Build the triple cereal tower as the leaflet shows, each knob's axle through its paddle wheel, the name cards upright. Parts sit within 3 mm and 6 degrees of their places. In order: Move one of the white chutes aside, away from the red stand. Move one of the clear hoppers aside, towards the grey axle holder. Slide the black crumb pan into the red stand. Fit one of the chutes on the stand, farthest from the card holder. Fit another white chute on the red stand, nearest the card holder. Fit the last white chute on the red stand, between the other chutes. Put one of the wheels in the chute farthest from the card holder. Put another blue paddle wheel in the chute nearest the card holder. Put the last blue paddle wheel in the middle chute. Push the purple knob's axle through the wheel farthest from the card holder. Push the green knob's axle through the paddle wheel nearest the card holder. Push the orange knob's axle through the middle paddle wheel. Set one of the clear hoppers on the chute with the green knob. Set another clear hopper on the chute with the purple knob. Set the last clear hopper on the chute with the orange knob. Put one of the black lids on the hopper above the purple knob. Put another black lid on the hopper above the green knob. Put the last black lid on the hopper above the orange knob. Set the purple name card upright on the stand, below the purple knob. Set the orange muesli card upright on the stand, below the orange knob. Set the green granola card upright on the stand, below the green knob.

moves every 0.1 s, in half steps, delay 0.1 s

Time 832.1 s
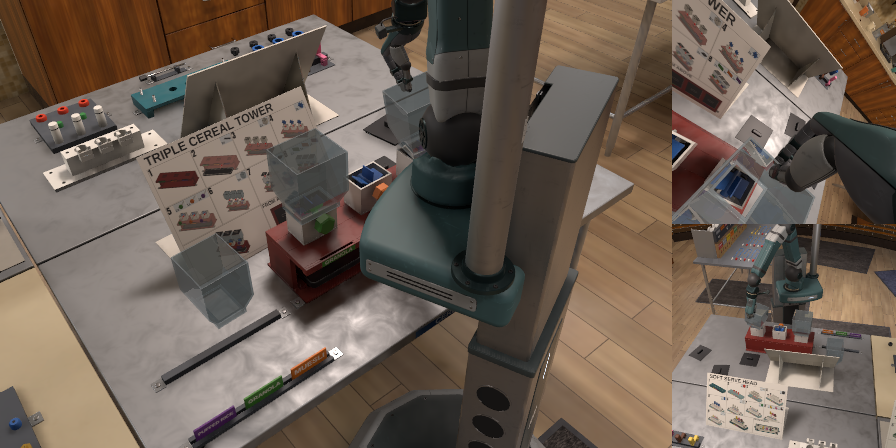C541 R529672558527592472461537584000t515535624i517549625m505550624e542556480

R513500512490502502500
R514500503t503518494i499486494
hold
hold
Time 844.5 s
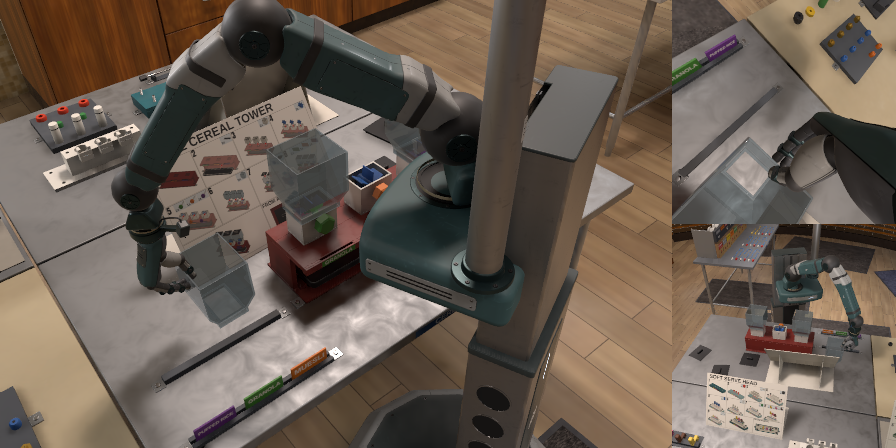C541 R418719463547580538439561449003t515536623i521554625m504555625e472594459

R502456499t501514495i499486494m500493497
R504446499i499487495
R504448499
R502466499t501516494m501493497
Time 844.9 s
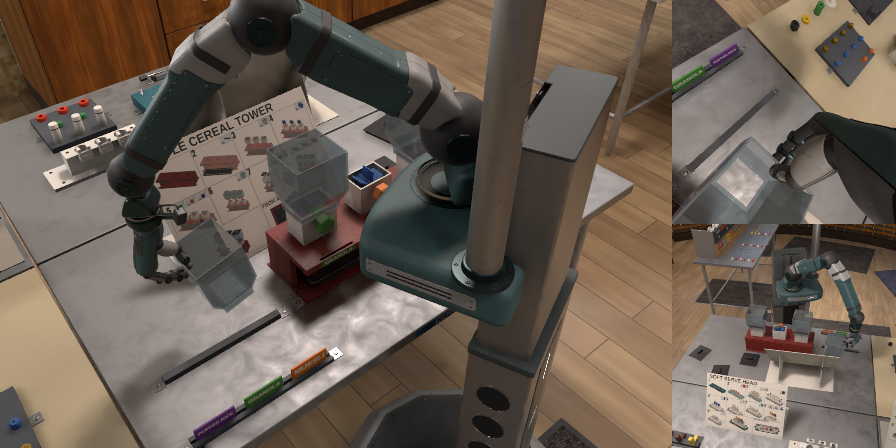C541 R418711463547580538439560449000t515537623i522552625m504553625e475590459

hold
hold
hold
hold
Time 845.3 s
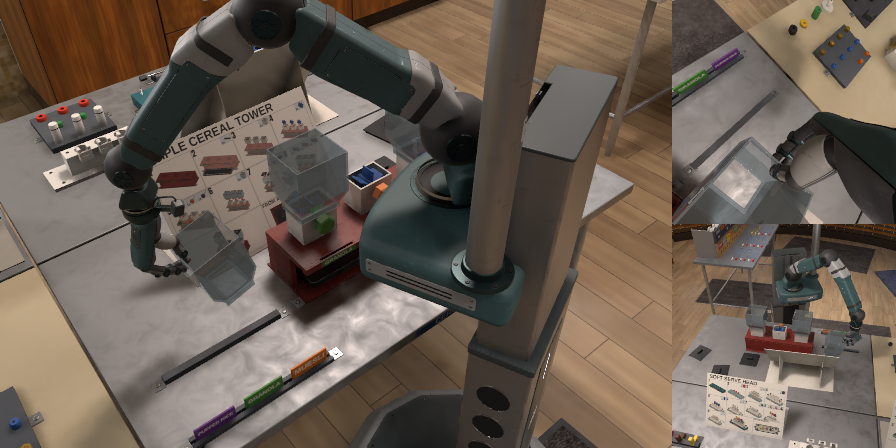C541 R418708463547580538439561449000t515537623i522552625m505552625e476587459

R506464511502504499500
R507428525502508499500
R510396539501514497500
R513384542501516497500
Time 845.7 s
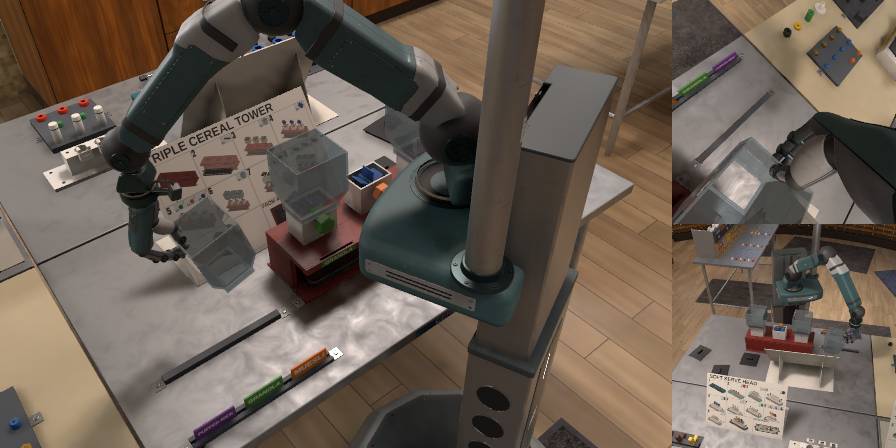C541 R418699466549580536437561451000t515537623i522552625m505552625e479583461

R512374545503516497500
R512374545502516495500
R510372545502518495500
R513374546500518496500
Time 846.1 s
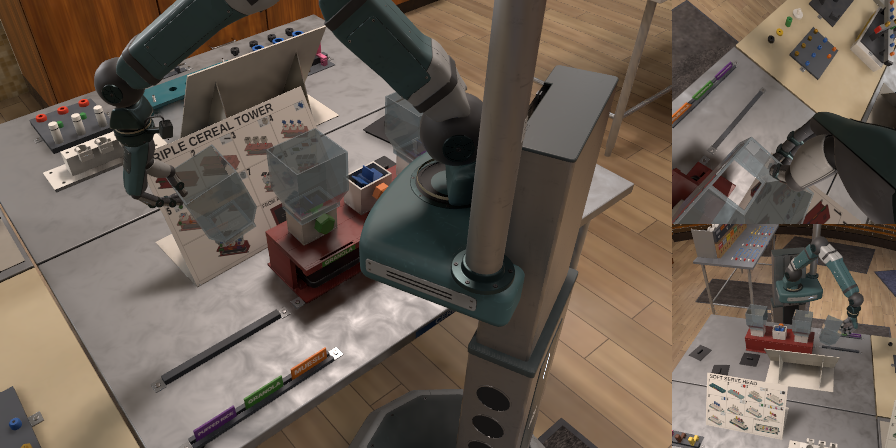C541 R421674475554579530433562459000t515537623i522552625m505552625e490573465

R520378548500518496500
R530382553501520497500
R548394561501526497500
R565410568501530497500t502517494i498487494
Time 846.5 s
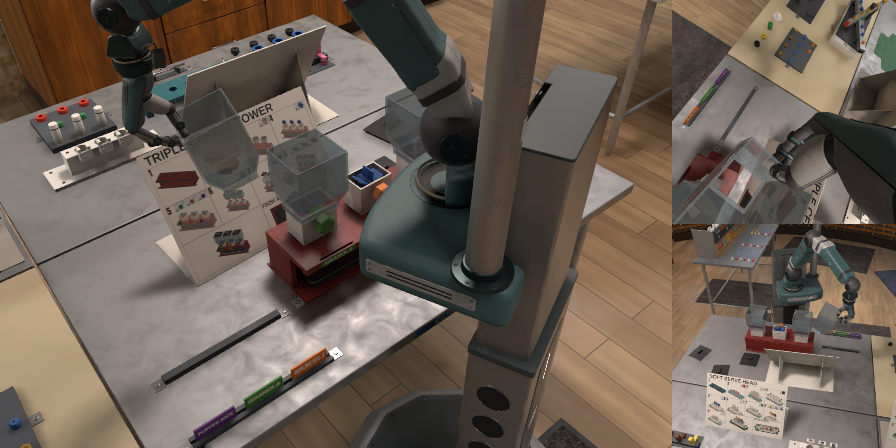C541 R425649486558578523428562468000t515537623i522552625m505552625e501566468

R584432571501534497500
R595448574501536497500
R603466573502538499500
R603478571502538499500
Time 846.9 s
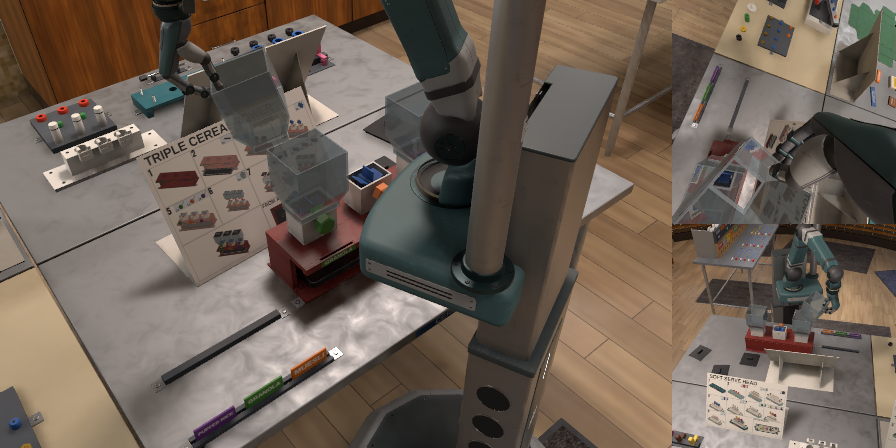C541 R442636500562578508423563487000t516537623i523551625m505552625e515559470

R601488565502540499500
R596494563502540499500
R593500562503540501500
R590504560503538503500
